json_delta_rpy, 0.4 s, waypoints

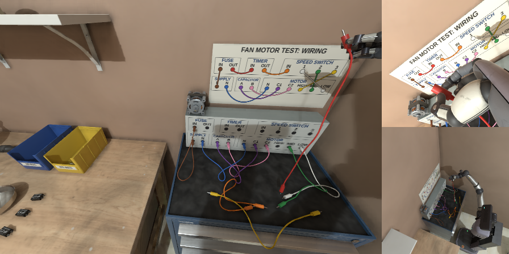R 541 -295 1477, 32 93 -17, 86 -36 -36, 2, tips 14 28 90, 15 47 92, 6 38 53, -8 36 47. Base. Head 6 38. Camera 137 6 1530, 78 8 -61, 10 -100 0

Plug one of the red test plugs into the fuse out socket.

{"arm": {"position": {"x": 2.5, "y": 32.2, "z": -62.5}, "rotation": {"roll": 0.0, "pitch": -0.1, "yaw": -0.2}, "grip": 0.00, "thumb": {"thumb_x": 1.2, "thumb_y": 6.4, "thumb_z": -2.9}, "index": {"index_x": 0.8, "index_y": -6.1, "index_z": -3.1}, "middle": {"middle_x": 0.0, "middle_y": 0.0, "middle_z": -0.1}, "ring": {"ring_x": 0.0, "ring_y": 0.0, "ring_z": -0.1}}, "base": {"forward": 0.1, "left": 0.0, "turn_left": 0.0}, "head": {"pan": -0.1, "tilt": 0.0}}
